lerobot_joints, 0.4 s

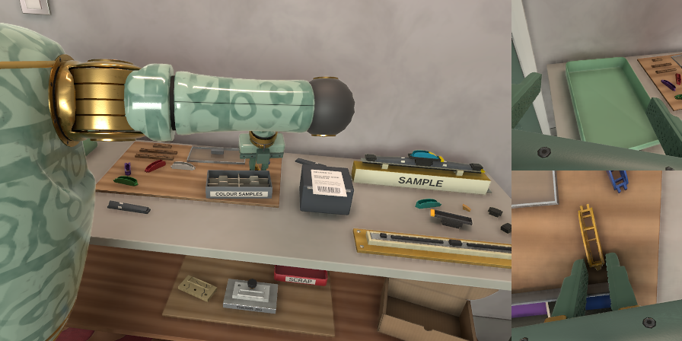R joints 79 88 -89 106 -120 57 4, 466 -490 32, 36 2 -93, 6 -100 0, 21. L joints 13 48 53 143 -119 108 -35, 387 337 334, 77 -48 -41, -55 -83 -6, 110. Torso joints 250. Base. Camera -412 -395 522, 87 -9 -49, -8 -100 4
{"right_j1.pos": 78.8, "right_j2.pos": 88.2, "right_j3.pos": -89.3, "right_j4.pos": 105.8, "right_j5.pos": -119.8, "right_j6.pos": 57.2, "right_j7.pos": 4.4, "right_grip.pos": 19, "left_j1.pos": 12.9, "left_j2.pos": 47.9, "left_j3.pos": 53.5, "left_j4.pos": 142.9, "left_j5.pos": -119.1, "left_j6.pos": 107.6, "left_j7.pos": -35.4, "left_grip.pos": 100, "t1.pos": 250.0, "forward.pos": 0.0, "left.pos": 0.0, "turn_left.pos": 0.0}

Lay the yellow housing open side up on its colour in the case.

{"right_j1.pos": 78.3, "right_j2.pos": 87.8, "right_j3.pos": -89.6, "right_j4.pos": 105.3, "right_j5.pos": -119.9, "right_j6.pos": 56.3, "right_j7.pos": 4.8, "right_grip.pos": 12, "left_j1.pos": 12.9, "left_j2.pos": 47.9, "left_j3.pos": 53.5, "left_j4.pos": 142.9, "left_j5.pos": -119.1, "left_j6.pos": 107.6, "left_j7.pos": -35.4, "left_grip.pos": 100, "t1.pos": 250.0, "forward.pos": 0.0, "left.pos": 0.1, "turn_left.pos": 0.0}
